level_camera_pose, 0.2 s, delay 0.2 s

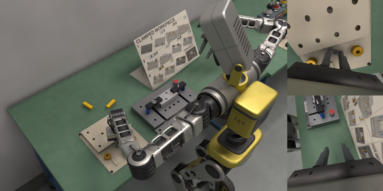R 337 1035 1265, -38 86 -33, -65 0 76, 41. L -101 1167 765, 0 100 0, 98 0 18, 24. Base. Camera 1185, 0 74 68, 100 -1 0
R584759566462586467435500576041 L475792441500600500598500518024 B500500500

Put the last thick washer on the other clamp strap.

L475788442500600500598500518000
